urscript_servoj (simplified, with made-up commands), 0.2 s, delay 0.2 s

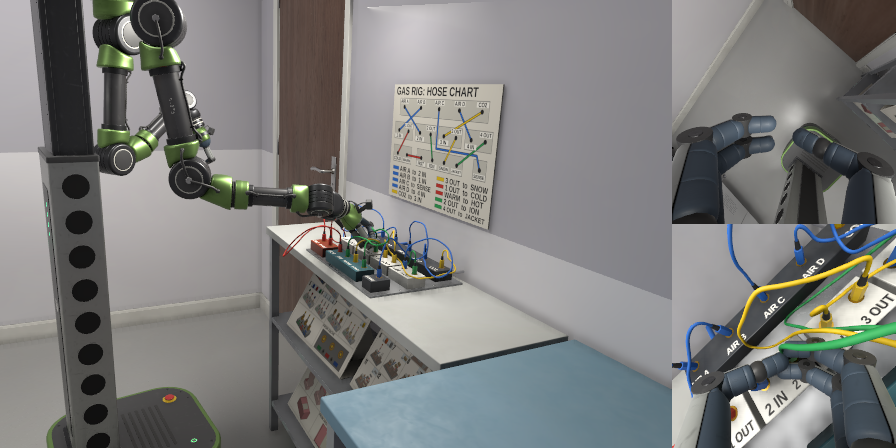R joints 22 3 83 58 -38 70, 632 -393 909, 61 -32 -72, -67 -69 -27, 0, tips 0 -4 127, 12 7 130, -12 -1 128. L joints 26 -14 140 27 -110 100, 357 342 1058, 11 33 -94, 48 -84 -24, 16, tips 0 17 130, 12 -16 131, -12 -16 130. Torso joints 743. Base. Camera -286 -1556 1334, 54 81 -24, 84 -55 3
right: servoj([0.3890, 0.0554, 1.4424, 1.0205, -0.6650, 1.2160])
right: rq_move(255)
right: set_thumb([0.000, -0.004, 0.127])
right: set_index([0.012, 0.007, 0.130])
right: set_middle([-0.012, -0.001, 0.128])
left: servoj([0.4508, -0.2452, 2.4501, 0.4745, -1.9112, 1.7490])
left: rq_move(223)
left: set_thumb([0.000, 0.017, 0.130])
left: set_index([0.012, -0.016, 0.131])
left: set_middle([-0.012, -0.016, 0.130])
set_torso([0.743])
set_base([0.000, 0.000, 0.0000])

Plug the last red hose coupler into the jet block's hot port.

right: servoj([0.3934, 0.0530, 1.4587, 0.9933, -0.6837, 1.2517])
right: rq_move(254)
right: set_thumb([0.000, -0.006, 0.126])
right: set_index([0.012, 0.007, 0.129])
right: set_middle([-0.012, 0.007, 0.129])
left: servoj([0.4498, -0.2441, 2.4519, 0.4744, -1.9132, 1.7510])
left: rq_move(222)
left: set_thumb([0.000, 0.018, 0.130])
left: set_middle([-0.012, -0.015, 0.131])
set_base([0.000, 0.000, 0.0001])
